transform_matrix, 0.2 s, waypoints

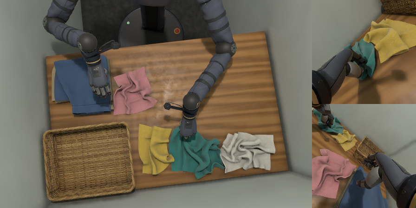R 534 -91 161, 19 7 -98, 91 35 20, 59, tips 15 10 125, 21 84 125, 4 84 125, -13 84 122, -27 87 109. L 671 291 34, 9 2 -100, -99 -14 -10, 0, tips 12 -48 120, 20 -59 125, 2 -59 125, -13 -52 121, -28 -54 110. Base. Camera 674 156 1169, -9 -1 -100, -17 99 0
right matrix: -0.357 0.915 0.190 0.534 0.934 0.349 0.074 -0.091 0.001 0.204 -0.979 0.161; gripper: 0.059; thumb: 0.015 0.010 0.125; index: 0.021 0.084 0.125; middle: 0.004 0.084 0.125; ring: -0.013 0.084 0.122; little: -0.027 0.087 0.109
left matrix: 0.139 -0.986 0.094 0.671 -0.990 -0.137 0.021 0.291 -0.008 -0.096 -0.995 0.034; gripper: 0.000; thumb: 0.012 -0.048 0.120; index: 0.020 -0.059 0.125; middle: 0.002 -0.059 0.125; ring: -0.013 -0.052 0.121; little: -0.028 -0.054 0.110
base: 0.000 0.000 0.000

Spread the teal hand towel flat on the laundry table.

right matrix: -0.357 0.915 0.191 0.534 0.934 0.349 0.074 -0.091 0.001 0.204 -0.979 0.161; little: -0.027 0.086 0.109
left matrix: 0.008 -0.996 0.087 0.647 -1.000 -0.008 0.008 0.288 -0.007 -0.087 -0.996 0.034; thumb: 0.021 -0.079 0.101; index: 0.020 -0.034 0.114; middle: 0.004 -0.045 0.119; ring: -0.013 -0.052 0.122
